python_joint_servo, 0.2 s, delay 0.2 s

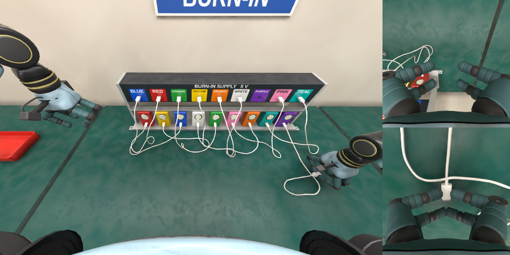R joints 111 112 -120 119 72 -84 -3, 310 -503 16, 2 -11 -99, 98 22 0, 10, tips 19 -13 108, 19 14 108, -19 6 107, -19 -6 107. L joints 135 76 -117 113 106 -101 -54, 400 345 211, 0 0 -100, -1 100 0, 34, tips 19 25 110, 19 -25 109, -19 -25 109, -19 25 110. Torso joints 622. Base. Head 0 50. Camera 129 0 518, 64 0 -77, 0 -100 0
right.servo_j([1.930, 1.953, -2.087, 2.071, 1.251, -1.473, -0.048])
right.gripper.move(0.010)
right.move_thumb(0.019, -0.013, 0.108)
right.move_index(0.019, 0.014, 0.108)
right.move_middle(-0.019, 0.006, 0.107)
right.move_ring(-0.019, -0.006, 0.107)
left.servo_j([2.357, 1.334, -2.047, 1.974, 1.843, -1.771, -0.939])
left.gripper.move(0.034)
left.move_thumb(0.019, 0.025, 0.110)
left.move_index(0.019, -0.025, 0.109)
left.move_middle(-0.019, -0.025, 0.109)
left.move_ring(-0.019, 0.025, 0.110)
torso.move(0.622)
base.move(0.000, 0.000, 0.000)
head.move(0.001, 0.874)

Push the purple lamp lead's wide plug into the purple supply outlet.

right.servo_j([1.923, 1.901, -2.116, 1.886, 1.276, -1.387, -0.170])
right.gripper.move(0.000)
right.move_thumb(0.019, -0.008, 0.106)
right.move_index(0.019, 0.007, 0.104)
right.move_middle(-0.019, 0.001, 0.104)
right.move_ring(-0.019, -0.001, 0.104)
left.servo_j([2.358, 1.333, -2.046, 1.973, 1.845, -1.773, -0.939])
left.move_index(0.019, -0.025, 0.110)
left.move_ring(-0.019, 0.025, 0.109)
head.move(0.000, 0.873)
